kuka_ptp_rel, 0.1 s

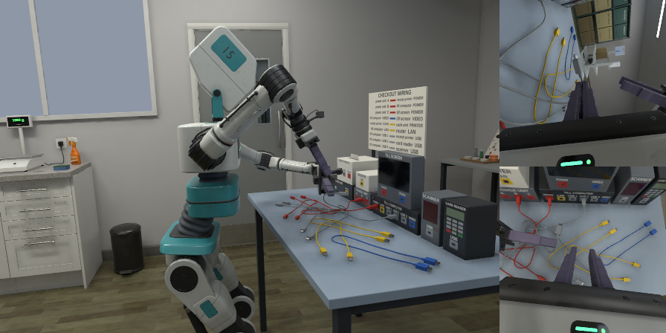R joints 132 21 -111 112 -83 74 87, 468 -67 219, 47 -6 -88, -1 -100 6, 27. L joints 55 42 -67 83 -35 54 2, 500 18 118, -1 -98 -19, -2 -19 98, 3. Torso joints 323. Base. Camera 192 -1325 444, -1 99 -15, 100 0 -5

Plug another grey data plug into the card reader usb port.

R: PTP_REL {A1 -0.46, A2 -4.52, A3 0.20, A4 -3.23, A5 -1.11, A6 0.52, A7 2.50}
L: PTP_REL {A1 -1.36, A2 -0.62, A3 1.06, A4 -1.07, A5 1.57, A6 0.96, A7 -1.83}
L: GRIP(0.1)
